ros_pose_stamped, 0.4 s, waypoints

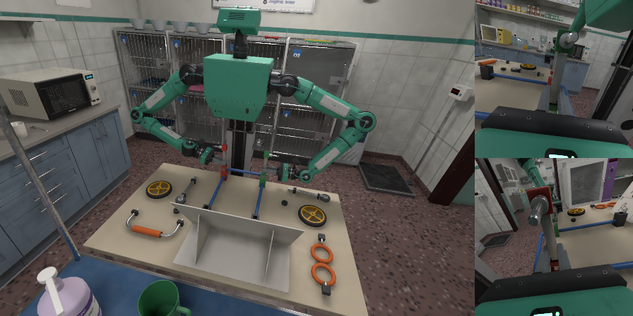R 236 -18 114, -1 97 -23, 100 1 0, 15. L 235 208 113, 1 -100 0, -100 -1 1, 15. Base. Camera 1205 249 761, -84 -17 -52, -23 97 5
right_pose: {position: {x: 0.2359, y: -0.0176, z: 0.1137}, orientation: {x: -0.552, y: -0.556, z: -0.437, w: 0.442}}
right_gripper: {position: 0.0151}
left_pose: {position: {x: 0.2347, y: 0.2075, z: 0.1129}, orientation: {x: 0.505, y: -0.496, z: 0.501, w: 0.499}}
left_gripper: {position: 0.0151}
base: {forward: 0.0000, left: 0.0000, turn_left: 0.000}

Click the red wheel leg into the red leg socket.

right_pose: {position: {x: 0.2364, y: -0.0178, z: 0.1044}, orientation: {x: -0.552, y: -0.556, z: -0.437, w: 0.442}}
right_gripper: {position: 0.0001}
left_pose: {position: {x: 0.2349, y: 0.2071, z: 0.1042}, orientation: {x: 0.507, y: -0.495, z: 0.502, w: 0.495}}
left_gripper: {position: 0.0003}
base: {forward: 0.0000, left: -0.0003, turn_left: 0.000}
